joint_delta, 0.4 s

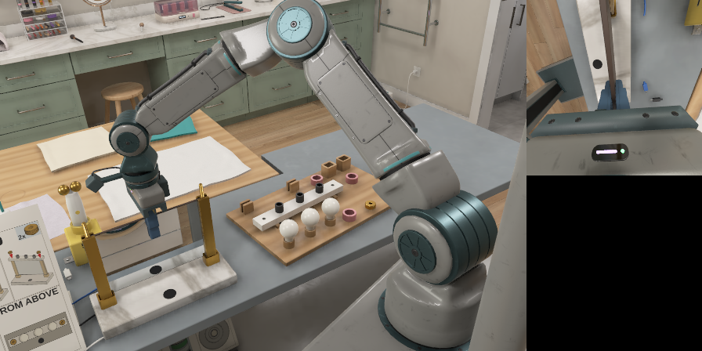R joints 11 47 46 93 -39 58 -27, 580 185 166, 0 0 -100, 97 -26 0, 5. Torso joints 601. Camera -158 560 759, 62 -59 -51, -71 -70 -5

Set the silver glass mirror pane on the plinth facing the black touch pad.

R499501499499500500500525
